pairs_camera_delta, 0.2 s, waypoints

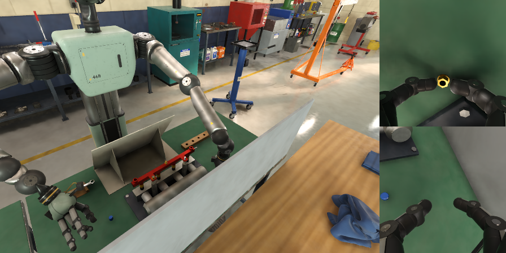R -347 337 665, 68 69 25, 24 11 -96, 30, tips 0 -25 144, 23 102 129, 0 23 146, -23 101 131. L 157 253 1037, -3 71 71, -18 69 -70, 16, tips 0 18 129, 23 -103 129, 0 -15 130, -23 -103 129. Base. Camera 833, 5 -79 -61

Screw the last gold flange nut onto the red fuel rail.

R: position x=+0 y=-1 z=+0 rotation rx=-0.1 ry=+0.0 rz=+0.0 grip=+1 thumb thumb_x=+0 thumb_y=-1 thumb_z=+0 index index_x=+0 index_y=+0 index_z=+0 middle middle_x=+0 middle_y=+0 middle_z=+0 ring ring_x=+0 ring_y=+3 ring_z=-3 | L: position x=+0 y=+0 z=+0 grip=-7 thumb thumb_x=+0 thumb_y=-3 thumb_z=+0 index index_x=+0 index_y=-1 index_z=+0 middle middle_x=+0 middle_y=+5 middle_z=+0 ring ring_x=+0 ring_y=+0 ring_z=+1 | base forward=+0 left=+0 turn_left=+0.0
